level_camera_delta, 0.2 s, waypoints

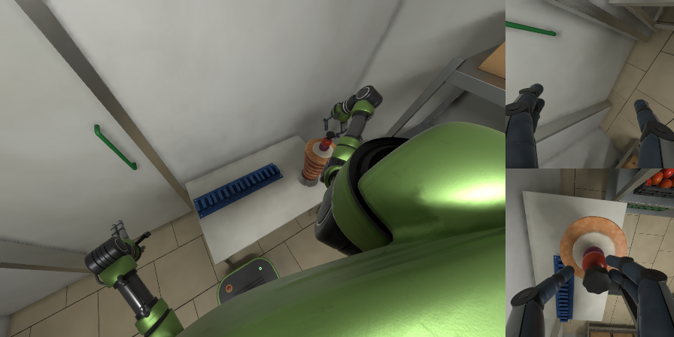R 414 624 660, 0 100 -1, 64 -1 -77, 46, tips 0 -31 145, 12 31 146, -12 34 147. L -509 738 158, -55 63 55, 44 77 -45, 126, tips 0 75 145, 12 -74 147, -12 -74 147. Base. Head -29 56. Camera 1071, 0 83 56, 100 0 0

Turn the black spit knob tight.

R471499478500500500499t500500500i500500500m500496500 L498501499500500500500
